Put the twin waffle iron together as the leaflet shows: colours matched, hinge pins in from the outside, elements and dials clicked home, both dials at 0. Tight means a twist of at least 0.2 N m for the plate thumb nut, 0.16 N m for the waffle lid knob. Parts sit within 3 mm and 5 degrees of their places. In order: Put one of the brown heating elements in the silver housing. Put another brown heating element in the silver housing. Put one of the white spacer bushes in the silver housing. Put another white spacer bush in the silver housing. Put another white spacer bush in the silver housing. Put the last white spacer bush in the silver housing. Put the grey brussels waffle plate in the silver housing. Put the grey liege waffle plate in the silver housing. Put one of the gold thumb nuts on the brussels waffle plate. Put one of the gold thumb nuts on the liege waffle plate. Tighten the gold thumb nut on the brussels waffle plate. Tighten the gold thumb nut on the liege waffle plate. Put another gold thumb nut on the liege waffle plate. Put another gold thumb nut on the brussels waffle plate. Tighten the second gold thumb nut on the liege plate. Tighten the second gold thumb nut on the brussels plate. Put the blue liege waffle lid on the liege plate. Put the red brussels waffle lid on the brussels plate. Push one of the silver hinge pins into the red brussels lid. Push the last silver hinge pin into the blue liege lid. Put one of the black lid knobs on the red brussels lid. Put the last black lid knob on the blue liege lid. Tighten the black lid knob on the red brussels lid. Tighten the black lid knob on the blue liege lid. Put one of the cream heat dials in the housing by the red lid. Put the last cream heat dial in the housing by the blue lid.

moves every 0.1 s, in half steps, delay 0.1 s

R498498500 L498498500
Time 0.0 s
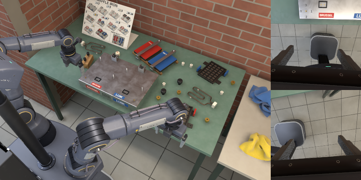C552 R535749373500600500583500445110e465677340 L412754480500600499583500445110e348676439

R498492500 L498494500
R498480500e500482500 L498480498e500482500
R497464497e500464500 L498464498e500464500
R497454497e500456500 L498454500e500456500
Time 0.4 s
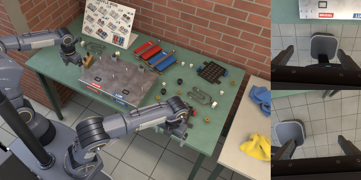C552 R535745373500600500583500445110e465673340 L412750480500600499583500445110e348673439

R498454498e500458500 L496456499e500458500
R498460500e502458500 L498462500e500458500
R498476500e502470500 L498476500e502470502
hold
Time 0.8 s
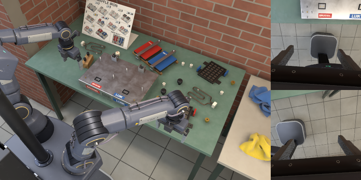C552 R535737373500600500583500445110e465665340 L412742480500600499583500445110e348664439

L497500497
hold
hold
hold
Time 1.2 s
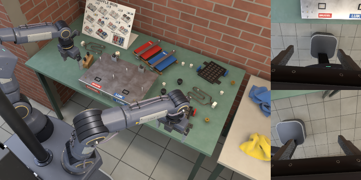C552 R535737373500600500583500445110e466665340 L412742480500600499583500445110e348664439

B503499501
B513497502
R500500500 B525495504
B537493506
